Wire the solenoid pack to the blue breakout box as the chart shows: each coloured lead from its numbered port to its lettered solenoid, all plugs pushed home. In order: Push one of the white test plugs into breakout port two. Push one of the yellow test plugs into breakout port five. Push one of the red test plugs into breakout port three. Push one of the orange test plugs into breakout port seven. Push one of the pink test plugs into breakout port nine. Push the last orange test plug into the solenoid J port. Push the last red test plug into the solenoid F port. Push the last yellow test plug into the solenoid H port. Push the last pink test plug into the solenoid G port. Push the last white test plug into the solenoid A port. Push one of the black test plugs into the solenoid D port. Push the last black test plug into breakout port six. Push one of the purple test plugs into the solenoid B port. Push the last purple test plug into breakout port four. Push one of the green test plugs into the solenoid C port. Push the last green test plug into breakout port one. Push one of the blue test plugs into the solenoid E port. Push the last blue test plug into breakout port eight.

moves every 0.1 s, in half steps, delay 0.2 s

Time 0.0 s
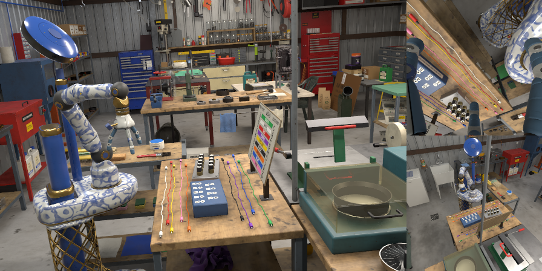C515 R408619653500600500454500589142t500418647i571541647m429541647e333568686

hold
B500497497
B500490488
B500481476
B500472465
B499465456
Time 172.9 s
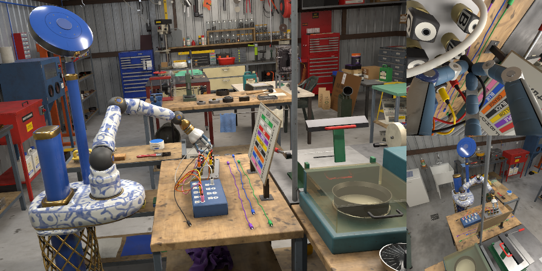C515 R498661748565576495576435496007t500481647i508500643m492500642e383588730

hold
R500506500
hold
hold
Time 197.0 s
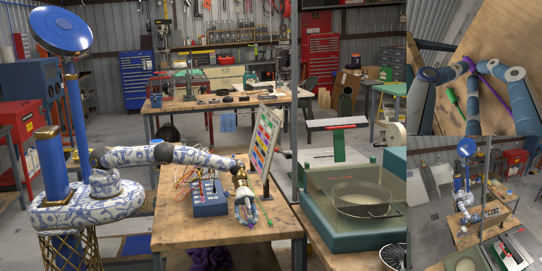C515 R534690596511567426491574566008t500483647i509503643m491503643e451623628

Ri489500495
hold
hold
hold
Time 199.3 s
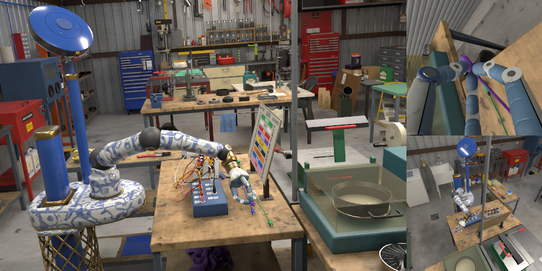C515 R534658590539552424483585549008t500482647i509501643m491501643e436599615

R498394483464474481500
R500392484465480478500
R499392487467486477500
R499394489468490479500
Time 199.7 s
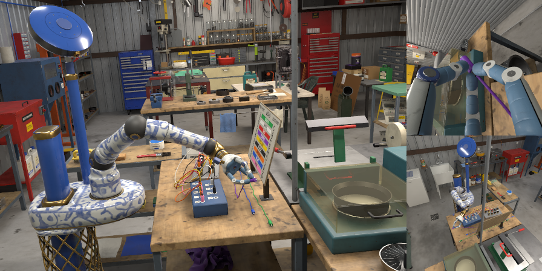C515 R534633586560525424489597523008t500482647i509501643m491501643e425586613

R500392491469492481500
R500392491473496481500
R502392495476498481500
R503390496476498481500
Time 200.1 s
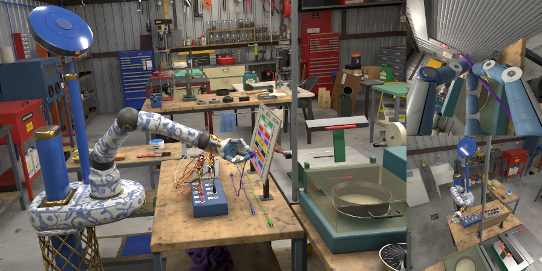C515 R534612584566501425501600502008t500482647i509501643m491501643e420580615

R500390496476498481500
R498392496479498482500e489478517
R501390497481500483500
R502390499482500485500
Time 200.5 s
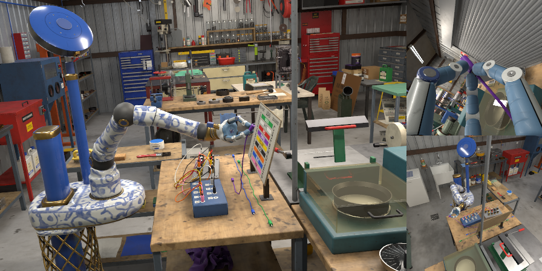C515 R534587583566479427514598485008t500482647i509501643m491501643e417576617

R502392499483500486500
R499390498483500486500
R500390500485500485500
R500398500486500487500
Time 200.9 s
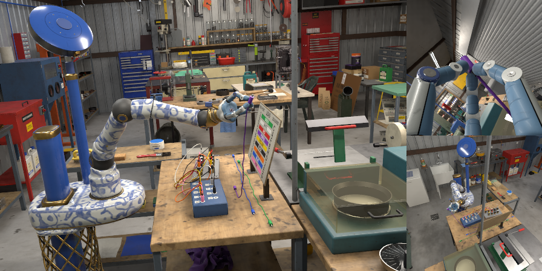C515 R534559583562462431526592471008t500482647i509501643m491501643e415572622

R501408497487500489500
R500420500491498491500
R500438500492498493500
R499454498493500495500
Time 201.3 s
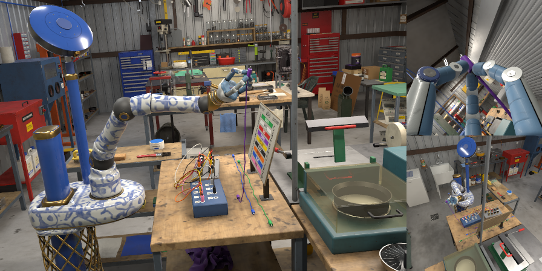C515 R534538583558451435533587464008t500482647i509501643m491501643e416571624

R501470497495500496500
R500484500
hold
hold
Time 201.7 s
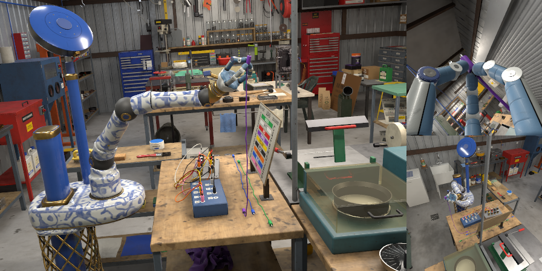C515 R534531583557447437536585461008t500482647i509501643m491501643e418572624

hold
hold
hold
hold
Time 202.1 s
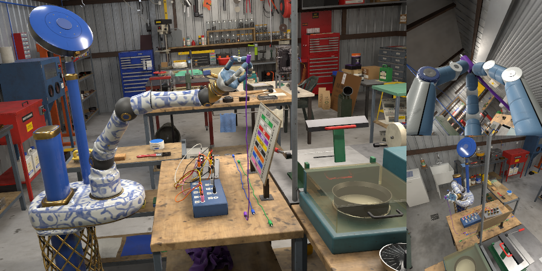C515 R534530583557447437536585461008t500482647i509501643m491501643e418572624

hold
hold
hold
hold
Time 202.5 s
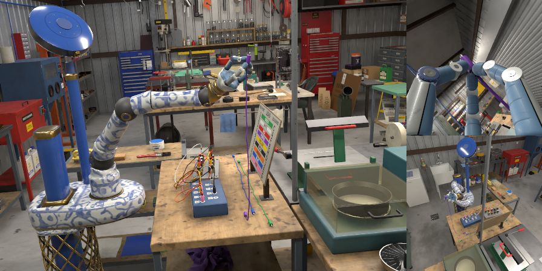C515 R534531583557447437536585461008t500482647i509501643m491501643e418572624

hold
R499496519501498497500
R496492539502496492500e498490517
R494488551502494492500
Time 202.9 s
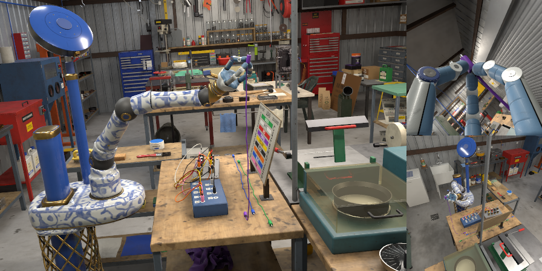C515 R534530585557447438537585461008t500482647i509501643m491501643e418571624

R494484556502494492500
R493478558501494493500
R494474560502494495500
R494468560502494495500
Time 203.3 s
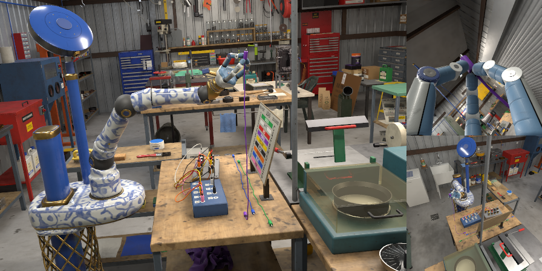C515 R533527597556444439544583464008t500482647i509501643m491501643e417569629

R494464556499496494500
R497460548499496494500
R496456543500496496500
R495452537498496496500
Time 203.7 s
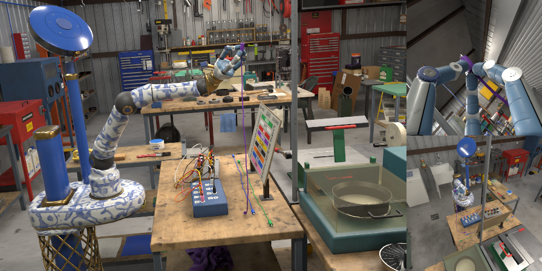C515 R532519609556442441548581466008t500482647i509501643m491501643e417567633

R497452531
R497454524498498496500
R499454519
R499458507497500499500
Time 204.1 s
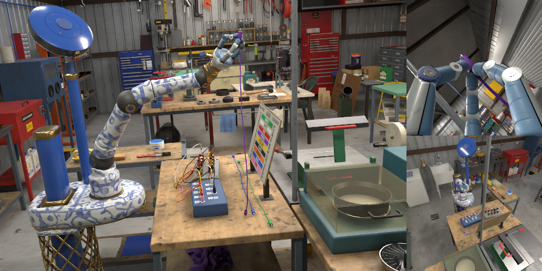C515 R531509616556440443551579467008t500482647i509501643m491501643e419567637

R500464500496498500500
R499472494493498499500
R499480487493498499500
R502484478494498501500
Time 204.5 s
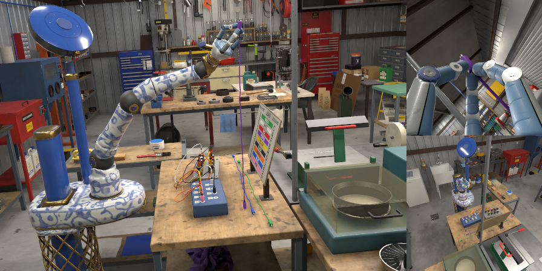C515 R531501617556438445551578465008t500482647i509501643m491501643e420567638

R501484472495498503500
R495484471495498503500
R490484469495498503500
R484484468495498503500
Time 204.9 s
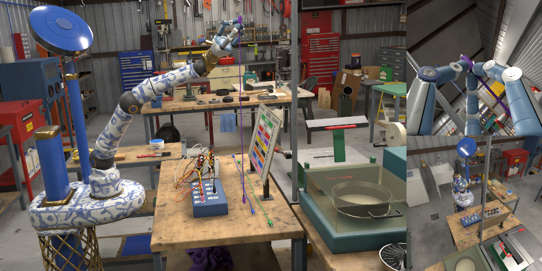C515 R531497611558437449551577462008t500482647i509501643m491501643e419567636

R477486467
R469490469500502500500
R465496469500506500500
R457498467503510496500
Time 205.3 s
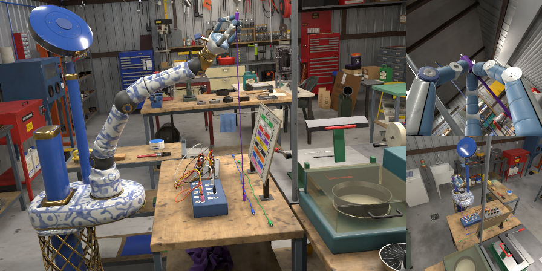C515 R526494604559436450550577461008t500482647i509501643m491501643e414565633

R451498465505514497500
R444498469505516497500e462478514
R437498469506518494500e461478520
R431498470509518495500
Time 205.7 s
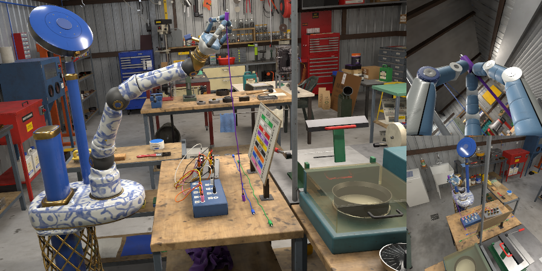C515 R516494597553436444548577458008t500482647i509501643m491501643e406561634

R425498471509518495500
R421498477509518495500
R422498484509516495500
R422498491509516495500
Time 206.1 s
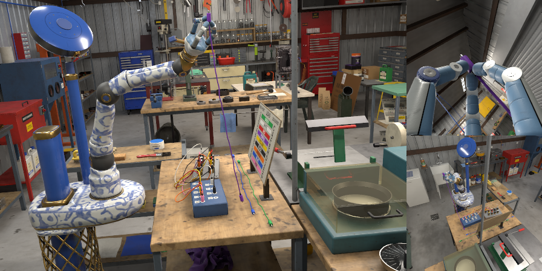C515 R499494591542438434545578456008t500482647i509501643m491501643e395555639

R420498496507514496500
R422498500507514496500
R430500502507514496500
R439508502509514495500
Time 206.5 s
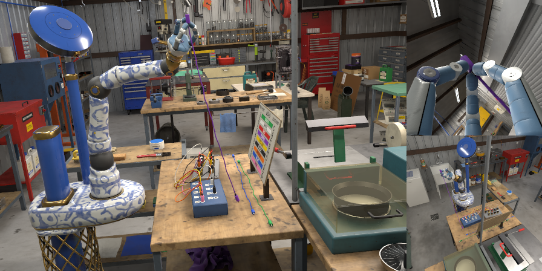C515 R482494589533440428543578455008t500482647i509501643m491501643e384551654

R445514503509514495500e482498558
R449518503509512495500
R456520504509512495500
R467520502508512498500
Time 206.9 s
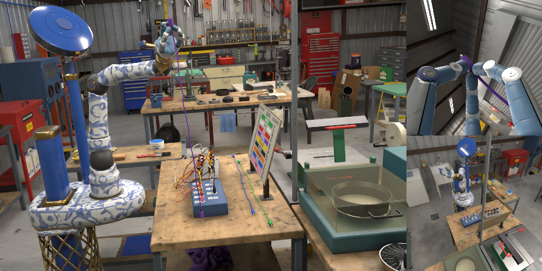C515 R470497590526442423542579455008t500482647i509501643m491501643e381550665

R474520503508510498500
R480520504509508495500
R486518503509506495500
R494512501
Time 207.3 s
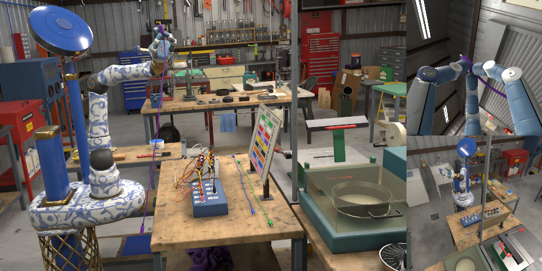C515 R463502590518446418541580456008t500482647i509501643m492501643e379551673

hold
R500500500502500499500
hold
hold
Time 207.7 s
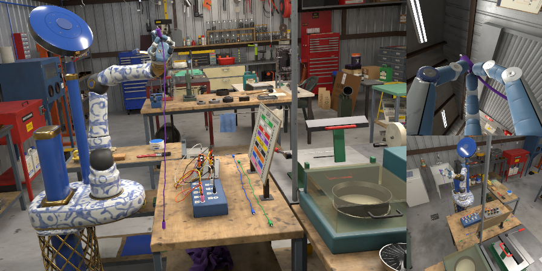C515 R462504591516448416541581458008t500482647i509501643m492501643e378551675

hold
hold
hold
R499504514504500498500
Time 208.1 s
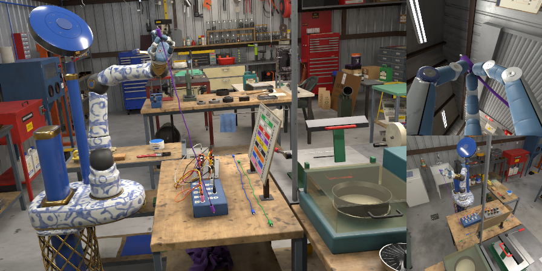C515 R462504591516448416541581458008t500482647i509501643m491501643e378551674

R498510533509500495500
R496516550511500494500
R494520560512496493500
R495526574514494492500e479512544
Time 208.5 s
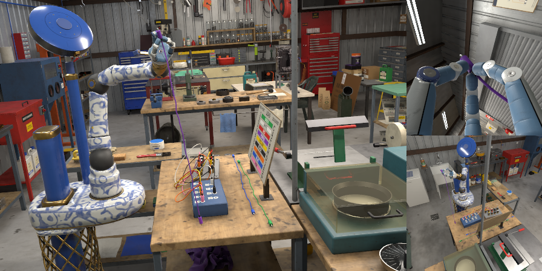C515 R461506596515451414543581462008t500482647i509501643m492501643e378552677

R495532585514494492500e473512542
R494540592516492491500e470514542
R494544597518492492500e469516540
R495546599518492492500e473514533
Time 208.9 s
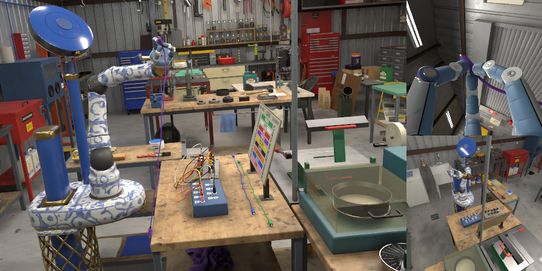C515 R460514615518460410551582474008t500482647i509501643m492501643e372555689

R496550596520492491500e478512526
R495554594522494490500e482512521
R495554594525494488500e488510516
R496558591530492488500e491506512
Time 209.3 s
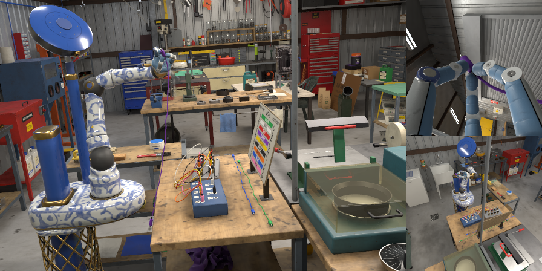C515 R459526637521472406557581489008t500482647i509501643m492501643e366558696

R496560589534492488500e494504510
R497562586536492487500e500504509
R501566584538492486500
R499568581540494485500
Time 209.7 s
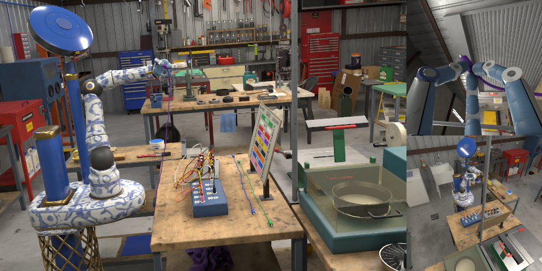C515 R458540657526493404565575512008t500482647i509501643m492501643e364560699

R500570578540494485500
R501572577539496483500
R500574575537500484500
R502578574537504484500
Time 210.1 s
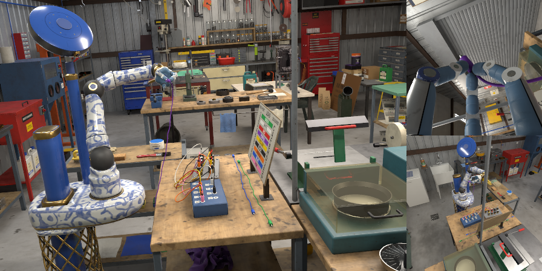C515 R458557675532516406572560535008t500482647i509501643m492501643e365562703

R501578572538506481500
R499580569539508480500
R500582566539510480500
R499582564539510480500
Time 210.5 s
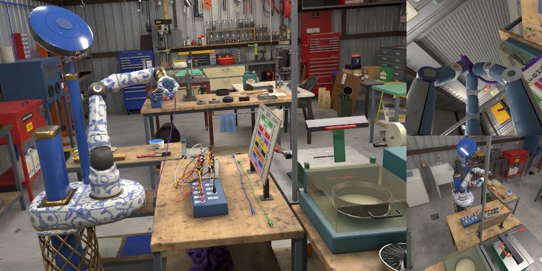C515 R458575692531537412580539545008t500482647i509501643m492501643e368566710

R497584565541510480500
R494584563541510480500
R494584563539510480500
R497584565540508482500
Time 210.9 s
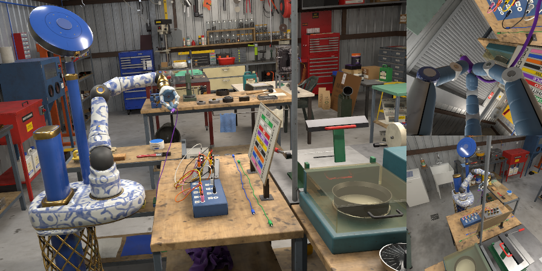C515 R458595707532556424588512546008t500482647i509501643m492501643e368570714

R505580571539506483500e490516515
R517572575540504482500e496518518
R530562579541502480500
R544552579545502478500
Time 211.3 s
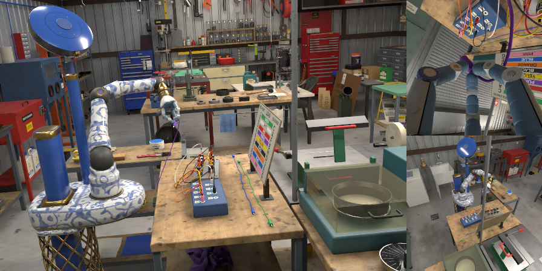C515 R459613723537571440591487540008t500482647i509501643m492501643e366574719

R554542577548502476500
R563536577550502475500
R568532574550502475500
R573532570547502474500
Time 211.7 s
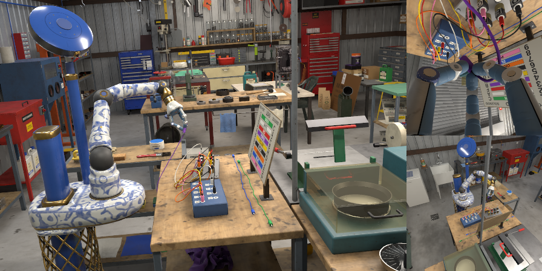C515 R470624741548580464587459527008t500482647i509501643m492501643e370577722

R577534565544502476500
R574540555539500479500e524520519
R570546539532500480500e521522518
R557552525524500485500e522522515
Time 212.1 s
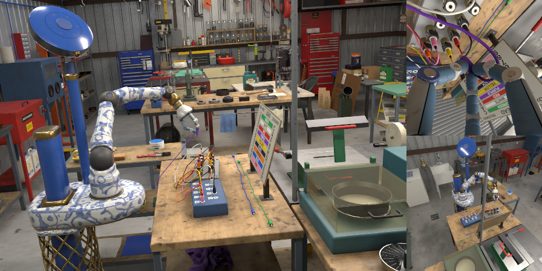C515 R486633756561579488579440508008t500482647i509501643m492501643e376581726

R547558515517498489500e524522514
R534558508e521522513
R523556504e518522513
R514550501e513518511
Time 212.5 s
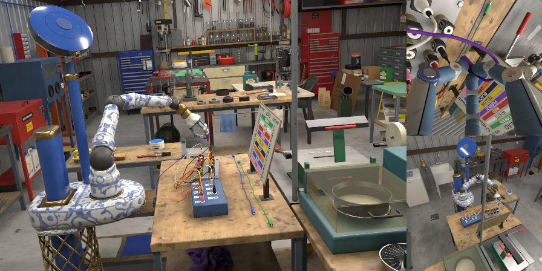C515 R497645760567574497574433500008t500482647i509501643m492501643e382587730

R508542498e508514510
R504536498e504512507
R502528499e503510505
R500514500e502506504
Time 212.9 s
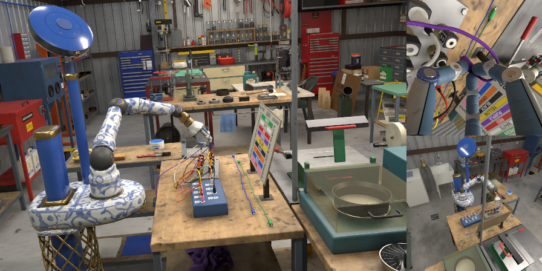C515 R499655761567574498574433500008t500482647i509501643m492501643e384590732

R500504500
hold
hold
hold
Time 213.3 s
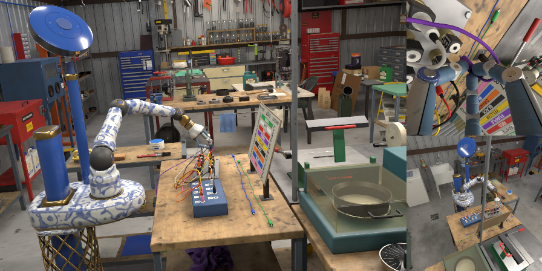C515 R499657761567574498574433500008t500482647i509501643m492501643e384591732

hold
hold
hold
R497508499504500498500
